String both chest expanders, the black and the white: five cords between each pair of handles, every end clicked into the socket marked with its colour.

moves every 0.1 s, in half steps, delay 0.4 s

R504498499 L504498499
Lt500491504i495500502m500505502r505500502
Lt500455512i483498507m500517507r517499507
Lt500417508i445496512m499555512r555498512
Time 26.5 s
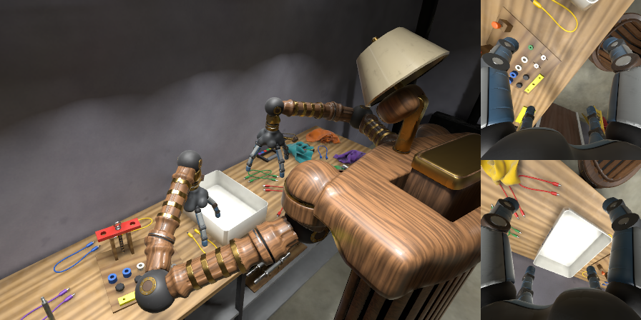C532 R542702575500600499414500449195t500390679i609500679m500609679r391500679e645645589 L464716483500600500586500551195t500610679i610500679m500390679r390500679e453687388

Lt500392487i433495509m499567509r567497509
Lt500408472i437497502m499563502r563497502
Li464498498m500536498r536498498
Lt500480487i493499500m500506500r507499500
Lt500494495i500500499m500499500r499500500
Lt500505504i496502490m500505491r507501490
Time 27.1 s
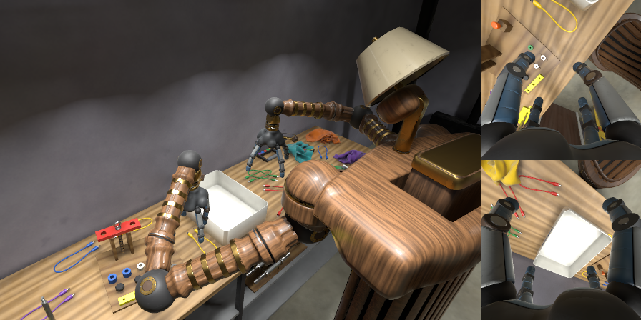C532 R542701575500600499414500449195t500390679i609500679m500609679r391500679e645645589 L464716483500600500586500551075t500529688i566496691m499434691r434498691e453687388

Lt500510507i492504469m501508468r508503468
Lt500516510i500505450m501503450r504503449
Lt500523514i507503455m501496455r491503455
Lt500527517i510502474m501505465
Lt500515509i505500491m500499486
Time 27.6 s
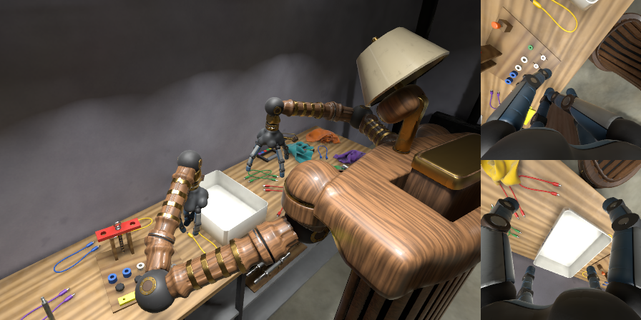C532 R542701575500600499414500449195t500390679i609500679m500609679r391500679e645645589 L464716483500600500586500551000t500476664i532495687m499467688r467496688e453687388

Lt500504501i503500497m500497496r496500497
Li499500500m500498496r501500500
Lt500514505i493500502r507500502
Lt500514505i494500503r506500503
Lt500514505i508500507r492500507
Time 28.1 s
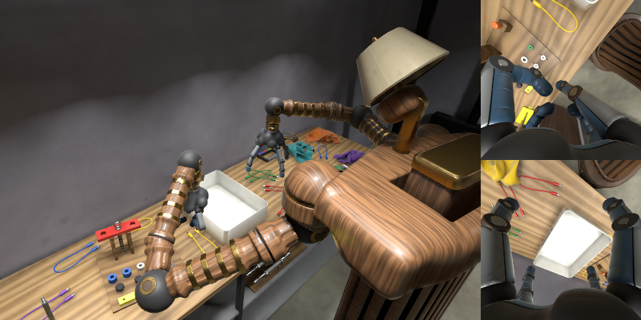C532 R542701575500600499414500449195t500390679i609500679m500609679r391500679e645645589 L464716483500600500586500551011t500499678i533500634m500468636r467500633e453687388

Lt500510501i510500508r490500508
Lt500522505i510500508r490500508
Lt500527506i506500506r494500506
Lt500530506i505500506r495500506
Lt500530503i504500505r496500505
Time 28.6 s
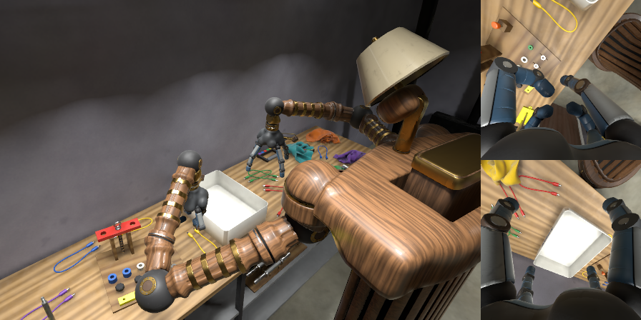C532 R542701575500600499414500449195t500390679i609500679m500609679r391500679e645645589 L464716483500600500586500551028t500513683i530500636m500466632r470500636e453687388

Lt500529500i504500505r497500505
Lt500528498i503500505r497500505
Lt500527496i503500505r497500505
Lt500528494i503500505r497500505
Lt500529492i503500505r497500505
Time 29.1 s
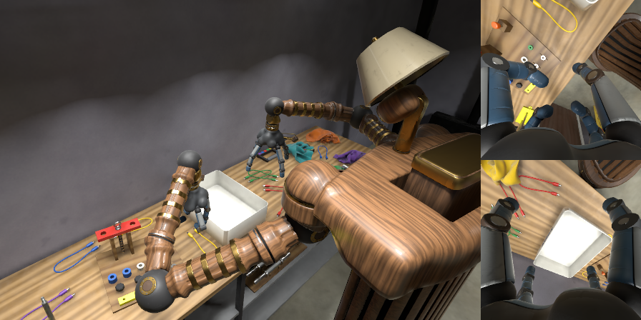C532 R542701575500600499414500449195t500390679i609500679m500609679r391500679e645645589 L464716483500600500586500551066t500551690i542500648m500466632r458500648e453687388

Lt500529490i504500505r496500505
Lt500529488i504500504r496500504
L506496497t500528486i504500504r496500504
Lt500526483i504500504r496500504
Lt500521484i504500504r496500504
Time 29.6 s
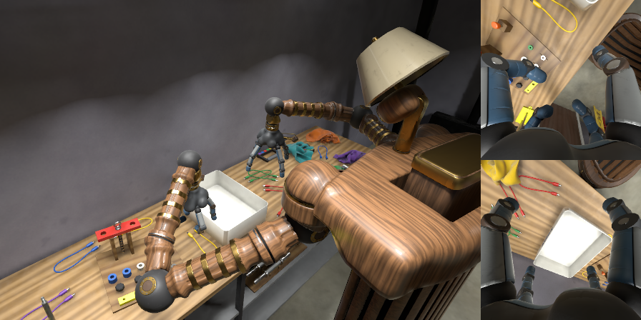C532 R542701575500600499414500449195t500390679i609500679m500609679r391500679e645645589 L464716483500600500586500551111t500597684i547500655m500466632r453500655e453687388

Lt500515487i504500504r496500504
Li504500504r496500504
Li504500504r496500504
L502500500i504500504r496499504
L502508498502496500500i505500503r495499504
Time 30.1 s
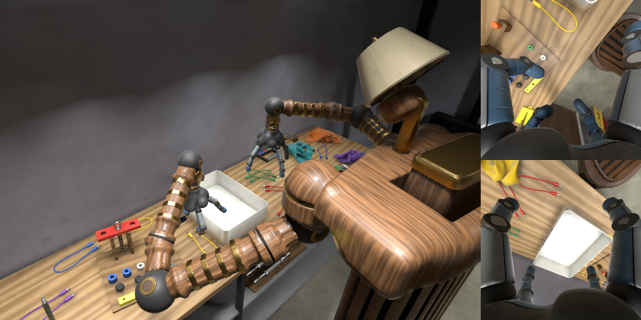C532 R542701575500600499414500449195t500390679i609500679m500609679r391500679e645645589 L464715483500600500586500551155t500640662i553500662m500466632r447500662e453687388

L504518497506492501500i505500503r495500503
L503526495508490501500i505500503r495500503
L503534495508486499500i505500503r495500503
L503540495512482500500i505500503r495500503
L504544497514480500500i505500503r495500503
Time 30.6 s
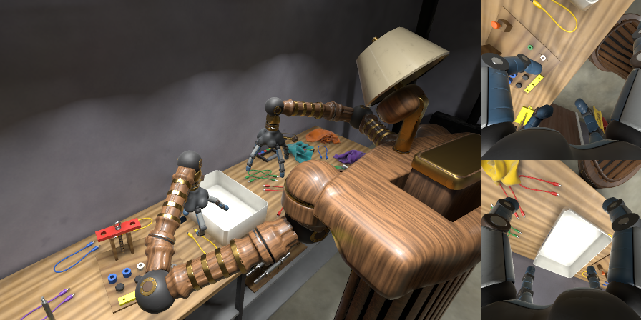C532 R542701575500600499414500449195t500390679i609500679m500609679r391500679e645645589 L464716483500600500585499552162t500647655i560500668m500466632r440500668e454687387

L506546499516480500500i505500503r495500503
L508546501518478501500i505500503r494500502
L509544505520476501500i506500502r494500502e563570473
L509538509520476501500i506500502r494500502e567570478
L510532511523474503500i506500502r495500502
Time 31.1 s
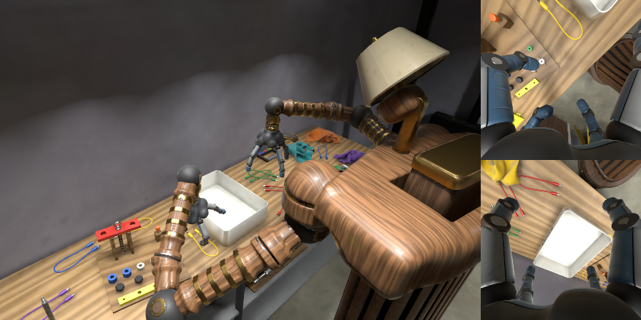C532 R542701575500600499414500449195t500390679i609500679m500609679r391500679e645645589 L464727482500599510576493564162t500647655i568500673m500466632r432500673e462698380

L508524515523474503500i506500502r495500502
L509518517523476503500i506500502r494500502
L507510519523478505500i506500501r494500501
L505504519523478505500i504500501r496500501e565552502
L503498518521480503500e560548509
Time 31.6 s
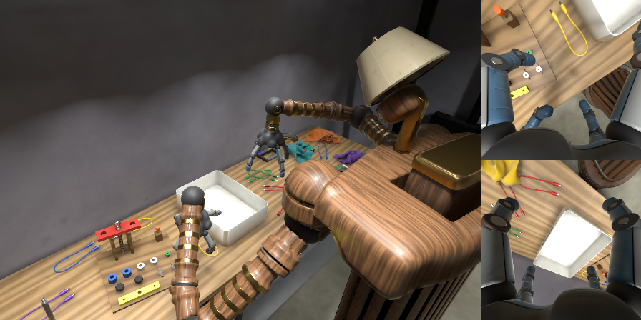C532 R542701575500600499414500449195t500390679i609500679m500609679r391500679e645645589 L465739485495596529560480578162t500647655i577500677m500466632r423500677e480717372

L502494516519484503500e550538511
L500492514515486504500e540528510
L500492512512488502500e532522511
L501492508510492502500e524514509
L503494504506496501500e511510506
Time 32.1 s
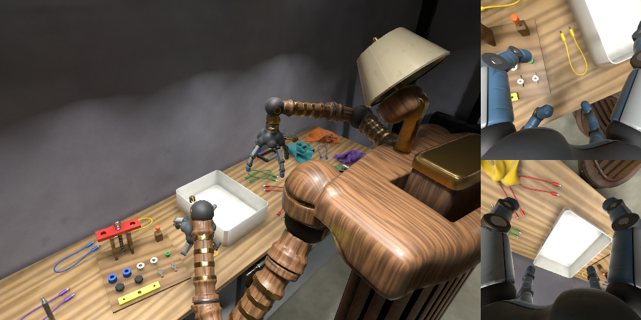C532 R542702575500600499414500449195t500390679i609500679m500609679r391500679e645645589 L466741491485588546542464583162t500647655i585500679m500466632r416500679e498731371

L502496500502498502500
L502498500
hold
hold
hold
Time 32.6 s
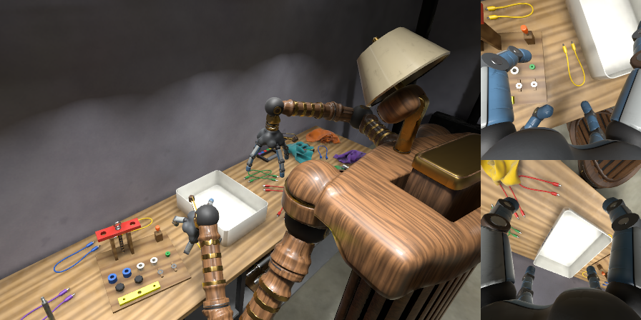C532 R542702575500600499414500449195t500390679i609500679m500609679r391500679e645645589 L465739494478582553535456582162t500647655i585500679m500466632r416500679e507736372

L504498499500502500500
L507500505500510502500
L512502512499522504500
L519504517499532506500
L521502521501540510500
L526502522503544510500
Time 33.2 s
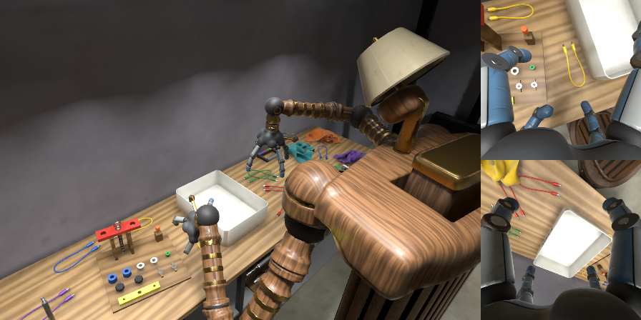C532 R542701575500600499414500449195t500390679i609500679m500609679r391500679e645645589 L465739495479582554537456582162t500647655i585500679m500466632r416500679e507736372

L525502521505544509500
L521500517505538509500
L516498512505528507500
L511496508505518503500
hold
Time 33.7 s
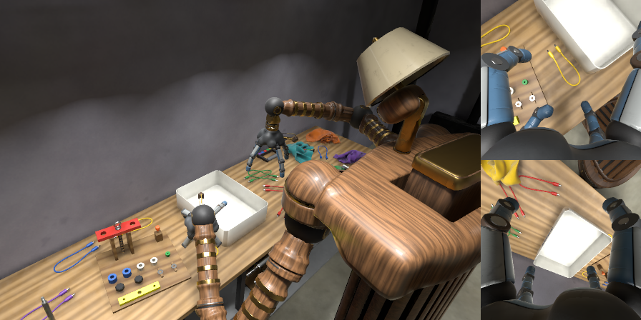C532 R542701575500600499414500449195t500390679i609500679m500609679r391500679e645645589 L471741500492580559566460564162t500647655i585500679m500466632r416500679e501732370

L504498499
hold
hold
hold
Le511514517
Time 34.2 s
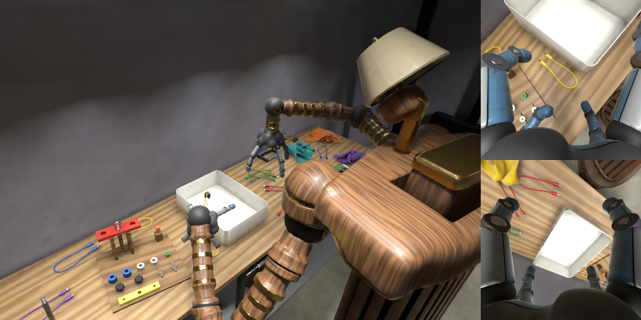C532 R542701575500600499414500449195t500390679i609500679m500609679r391500679e645645589 L474741503500578562578461549162t500647655i585500679m500466632r416500679e498729368

Le529532530
Le536540539
Le537540543
Le537538545
Le535534545
Le535532547
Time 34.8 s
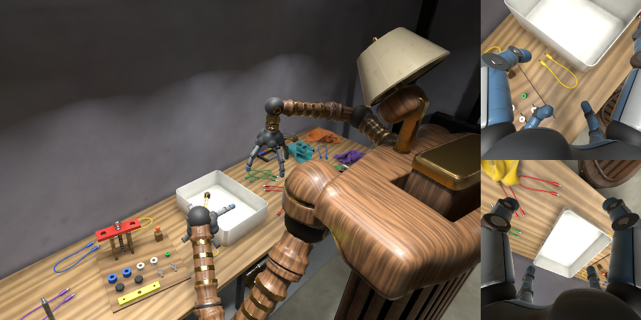C532 R542701575500600500414500449195t500390679i609500679m500609679r391500679e645645589 L474741503500578562578461548162t500647655i585500679m500466632r416500679e502733370

Le536530549
Le534528550
Le532526550
Le532524552
Le532520552
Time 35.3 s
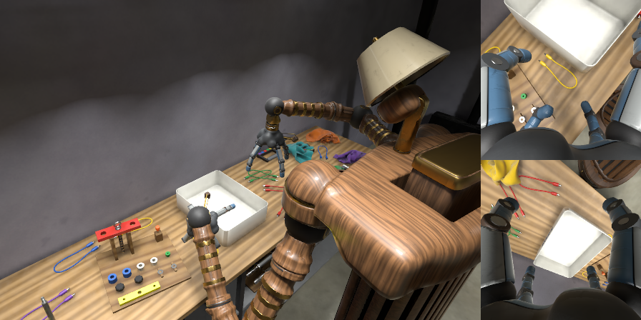C532 R542701575500600499414500449195t500390679i609500679m500609679r391500679e645645589 L474741503500578563578461548162t500647655i585500679m500466632r416500679e513743382

Le532518550
Le530516550
Le525512545
hold
hold
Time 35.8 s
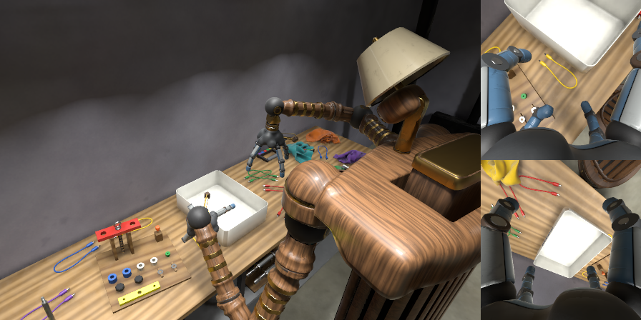C532 R542701575500600499414500449195t500390679i609500679m500609679r391500679e645645589 L474741503500578563578461548162t500647655i585500679m500466632r416500679e524750395

hold
R513498504t500502500i499500500m500499500r501500500
R528500514t500507500i493500500m500493500r507500500
R553500529t500512500i488500500m500488500r512500500
R577498539t500511500i489500500m500489500r511500500e575504503
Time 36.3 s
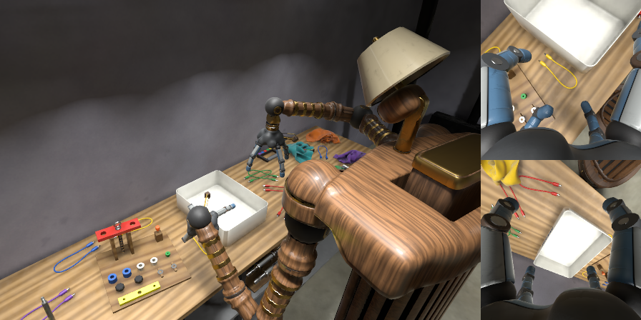C532 R542702575500600499414500449195t500390679i609500679m500609679r391500679e645645589 L474741503500578562578461549162t500647655i585500679m500466632r416500679e530753404

R596498550t500508500i489500500m500489500r511500500e595500500
R603498555t500505500i489500500m500489500r511500500 Le499500504
R597500552t500504500i489500500m500489500r511500500
R581500545t500506500i489500500m500489500r511500500
R557500532t500507500i489500500m500489500r511500500
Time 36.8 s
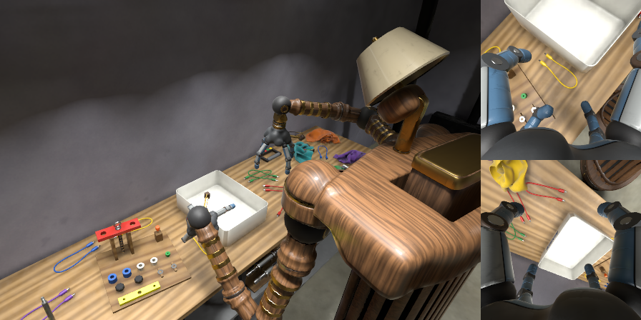C532 R553702581500600500414500449177t500402679i598500679m500598679r402500679e656646590 L473741503500578562578461549162t500647655i585500679m500466632r416500679e530753403

R533498517t500508500i489500500m500489500r511500500
R513498506t500509500i489500500m500489500r511500500
R504498499t500509500i489500500m500489500r511500500
Rt500509500i489500500m500489500r511500500
Rt500509500i488500500m500488500r512500500
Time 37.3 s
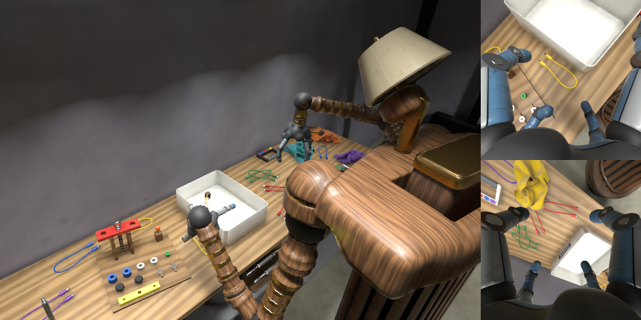C532 R576702594499600499414499449151t500411679i582500679m500582679r418500679e679648588 L474740503500578562578461549162t500647655i585500679m500466632r416500679e530753404

Rt500509500i488500500m500488500r512500500
Rt500510500i488500500m500488500r512500500
Rt500511500i487500500m500487500r513500500
R501496496t500512500i487500500m500487500r513500500
Rt500512500i488500500m500488500r512500500
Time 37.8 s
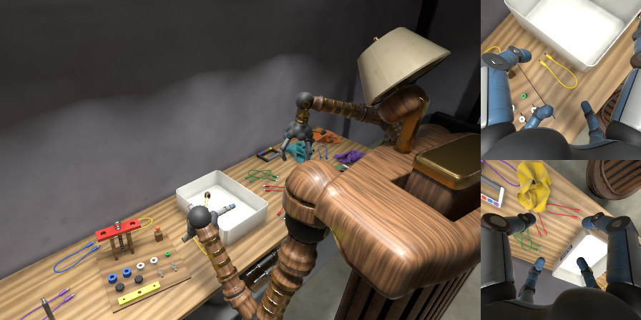C532 R578702595500600499414500449121t500425679i565500679m500565679r435500679e681648587 L474741503500578562578461549162t500647655i585500679m500466632r416500679e530753404

Rt500513500i494500500m500494500r506500500
Rt500513499i496500499m500496499r504500499
Rt500504499i494500498m500494498r506500498 L502500498
Rt500512495i479500492m500479492r521500492
R500496498t500504500i500500501m500500501r500500501 L502496498
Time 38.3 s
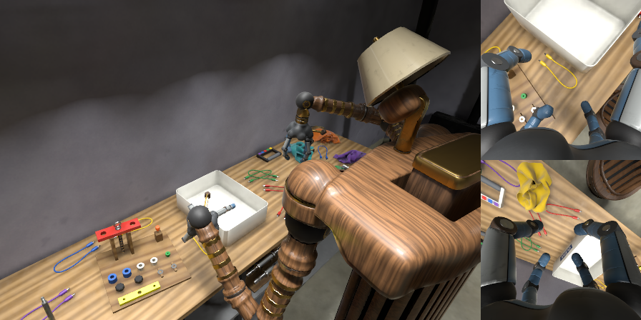C532 R578701595500600499414500449085t500443679i547500679m500547679r453500679e681647587 L474741503500578562578461549162t500647655i585500679m500466632r416500679e530753404

R502486498t500508499i493500498m500493498r507500498e498484500 L502486498e496486499
R502472498t500496503i511500504m500511504r489500504e498470500 L502474498e498474500
R502460498t500498502e496462501 L502464498e496462499
R499454496t500498501e496460501 L502454498e485456494
R500450498e494456501 L500450498e483454494
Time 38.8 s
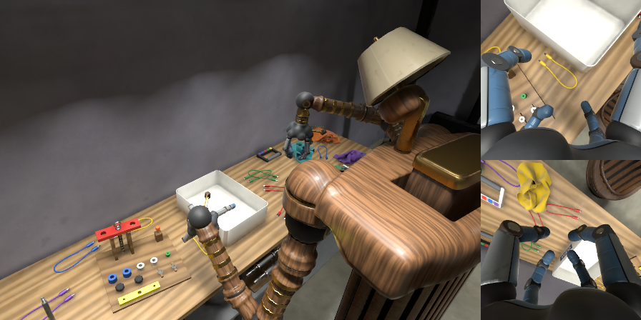C532 R578701595500600499414500449053t500459676i532500675m500532675r468500675e681647587 L474740503500578562578461549162t500647655i585500679m500466632r416500679e530753404

R500452498e496458501 L499452496e487456496
R502456498e496462501 L502458498e494458499
R502458498e496462501 L502460498e496460501
R502462498e496464501 L502462498e500460500
R502462498e496464501 L502462498e500460500
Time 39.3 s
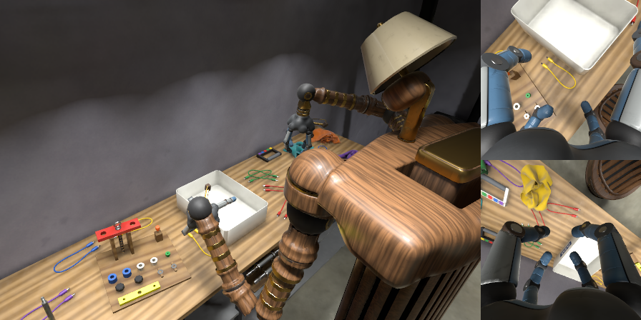C532 R578690595500600500414500449065t500457679i542500679m500542679r458500679e681636587 L474730503500578562578461549162t500647655i585500679m500466632r416500679e528743403

R502462498e496462501 L502462498e498460500
R500460498e496462501 L502462498e496460501
R499458496e496462501 L500460498e494460499
R501460496e496464501 L500460498e496460501
R502460498e496462501 L502460498e496460501
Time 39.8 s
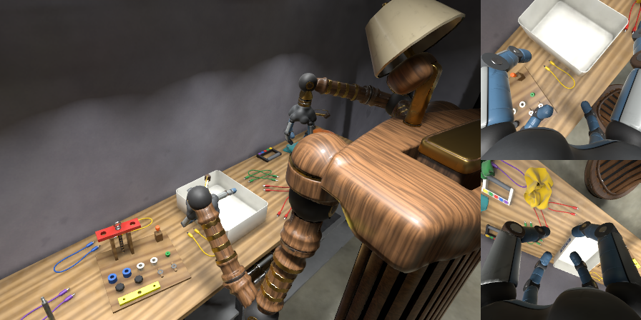C532 R578679595500600499414500449065t500458679i542500679m500542679r458500679e681625587 L474718503500578562578461549162t500647655i585500679m500466632r416500679e528732403

R502462498e496464501 L501462496e498460500
R502468498e496466501 L501468496e508462503
R502480498e498476500 L502482498e513472506
Le505488503
hold
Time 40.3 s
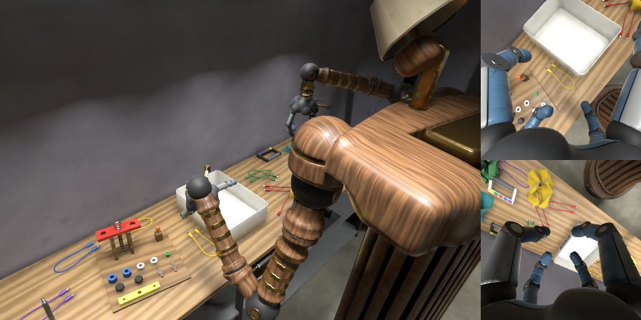C532 R578668595500600499414500449065t500458679i542500679m500542679r458500679e681614587 L474707504500578562578461549162t500647655i585500679m500466632r416500679e528721403

R500498498
hold
hold
hold
hold
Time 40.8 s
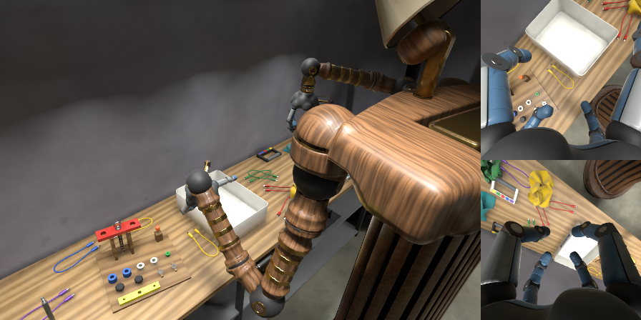C532 R578664595500600499414500449065t500458679i542500679m500542679r458500679e681609587 L474703503500578562578461549162t500647655i585500679m500466632r416500679e531716404

L504498497
L506500499
L506500501502500498500
L508500501
L510500502501500496500
L512500502501500496500e500500500
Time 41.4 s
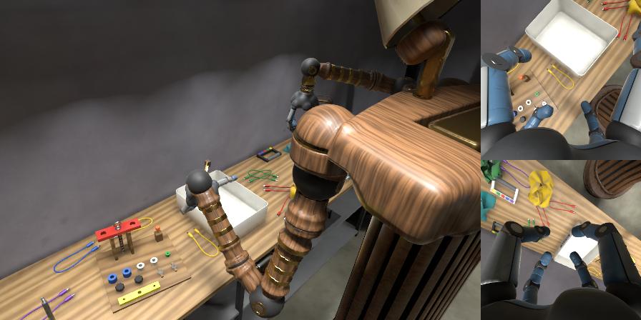C532 R578664595500600499414500449065t500458679i542500679m500542679r458500679e681609587 L474703503500578562578461549162t500647655i585500679m500466632r416500679e531716404

L515500504503500495500e502500500
L515500504503500495500
L515500506503500495500
L517498508503500495500
L520498509503500493500e509502507
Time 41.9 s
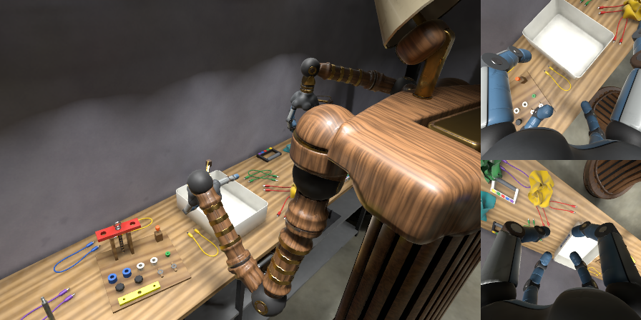C532 R578664595500600499414500449065t500458679i542500679m500542679r458500679e681609587 L477703505502577564577458548162t500647655i585500679m500466632r416500679e532716406

L520496509505500493500
L520496509505500493500
L520494511505500493500
L520492513507500491500e517504522
L522490515507498491500e520504527
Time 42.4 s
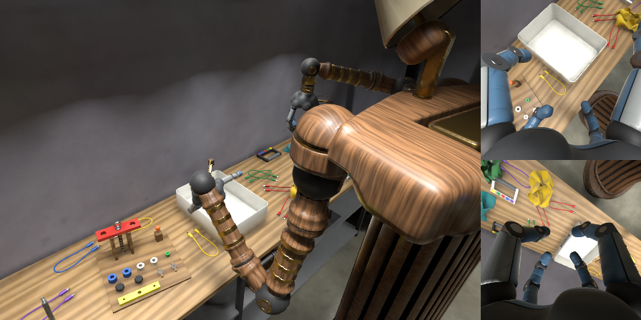C532 R578664595500600499414500449065t500458679i542500679m500542679r458500679e681609587 L481703508507574567574452547162t500647655i585500679m500466632r416500679e536717408

L523488517507500493500e518504528
L523486519507500493500e519504530
L521482519509500491500e519502534
L519480519509500493500e517502536
L519476521509500493500e516502538
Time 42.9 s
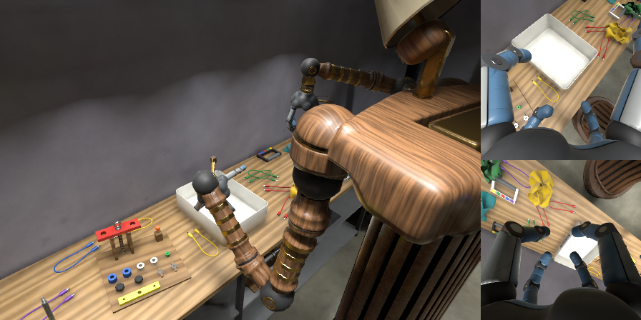C532 R578664595500600499414500449065t500458679i542500679m500542679r458500679e681609587 L486701513511570570570444545162t500647655i585500679m500466632r416500679e539718411

L520474523509500493500e514502540
L518470526511500492500e514500540
L516466524511500492500e512498541
L514464524511500492500e508498541
L514458524513500492500e504498544
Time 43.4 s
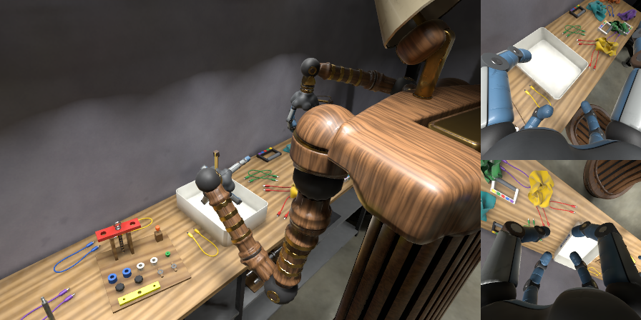C532 R578664595500600499414500449065t500458679i542500679m500542679r458500679e681609587 L492695519516563576566436540162t500647655i585500679m500466632r416500679e543718418

L512456525513502494500e502496544
L510454525511502494500e498494541
L508450525511500494500
L505448523514500496500
L505446521514502498500e489494538
